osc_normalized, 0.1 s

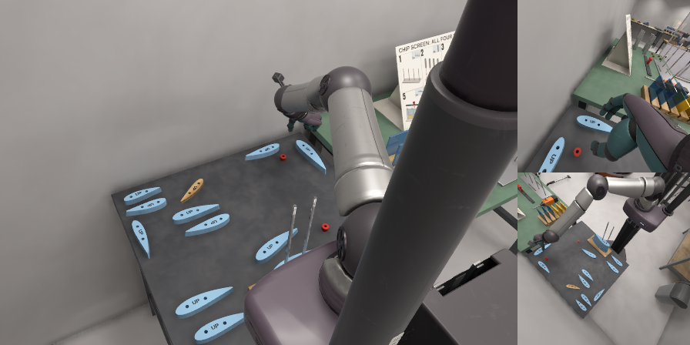R 724 -341 166, 34 0 -94, -3 -100 -1, 49, tips 15 14 124, 23 79 126, 6 79 126, -10 40 66, -22 39 59. Base. Camera -154 333 1041, 61 -37 -71, -48 -88 4

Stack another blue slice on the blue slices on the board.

[0.012, -0.003, -0.003, 0.000, 0.000, 0.000, -0.03, 0.000, 0.000, 0.000, 0.000, 0.000, 0.000, 0.000, 0.000, 0.000, 0.000, 0.000, 0.000, 0.000, 0.000, 0.000, 0.000, 0.000, 0.000]
